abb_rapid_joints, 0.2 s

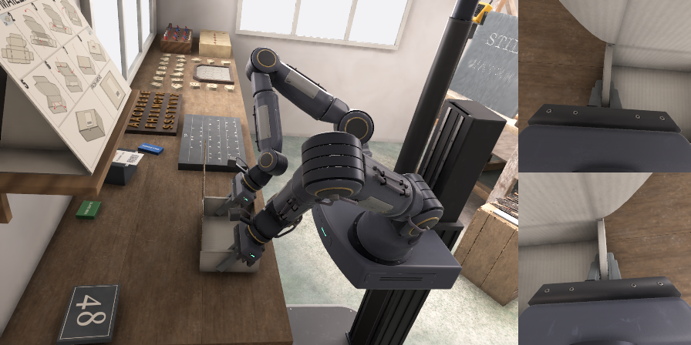R joints 12 61 33 126 47 -63 -57, 460 -82 877, 62 -1 -78, -1 -100 1, 10. L joints 16 52 25 129 42 -51 -56, 458 143 875, 59 0 -80, 0 -100 0, 9. Torso joints 575. Base. Camera 523 842 1584, -15 -84 -52, -99 10 12
T_ROB_R: MoveAbsJ [11.6,61.4,33.4,125.8,46.7,-63.3,-57.0], vmax, fine, tool0;
T_ROB_R: g_MoveTo 9.7;
T_ROB_L: MoveAbsJ [15.7,52.3,24.8,128.8,41.8,-50.5,-55.9], vmax, fine, tool0;
T_ROB_L: g_MoveTo 9.3;
Set_torso [574.7];
Set_base [0.0,0.0,0.0];

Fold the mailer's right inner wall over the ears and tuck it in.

T_ROB_R: MoveAbsJ [12.4,63.3,32.1,125.0,44.0,-62.3,-56.4], vmax, fine, tool0;
T_ROB_R: g_MoveTo 7.5;
T_ROB_L: MoveAbsJ [16.3,53.2,25.0,129.2,38.9,-52.3,-54.0], vmax, fine, tool0;
T_ROB_L: g_MoveTo 7.9;
Set_torso [572.4];
Set_base [0.0,0.1,0.0];
